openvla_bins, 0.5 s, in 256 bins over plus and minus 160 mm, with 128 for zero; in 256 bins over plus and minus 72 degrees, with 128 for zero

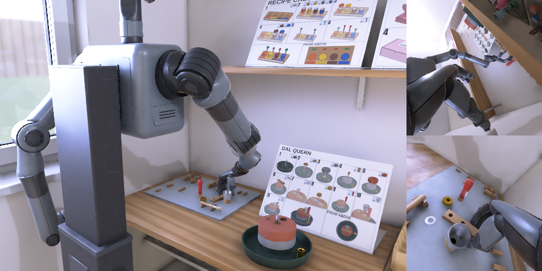R 100 260 1469, -9 98 19, -67 -20 72, 33, tips 17 21 124, 26 71 124, 6 71 125, -15 71 121. L -373 220 1260, 33 -52 79, -89 12 45, 96, tips 17 13 122, 29 -106 123, 6 -107 125, -18 -107 121. Base. Camera 614, 0 -97 -23

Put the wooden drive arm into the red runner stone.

128 128 128 128 128 128 21 128 131 128 127 122 128 128 121 128 129 121 128 128 128 128 128 128 128 255 128 128 128 128 128 128 128 128 128 128 128 128 128 128 128
